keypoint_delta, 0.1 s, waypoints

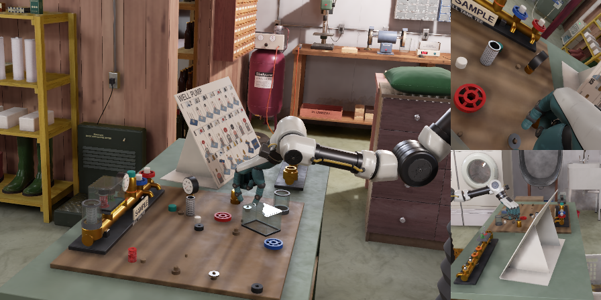R 85 555 1444, 0 100 0, -84 0 54, 17, tips 15 24 124, 15 69 125, 6 44 74, -9 40 66, -21 39 59. Base. Camera 1482, 1 28 96, 100 -4 0

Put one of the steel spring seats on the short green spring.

R499514499505501499498501505t500500500i500500500m500500500r500500498l499500500 B500500500
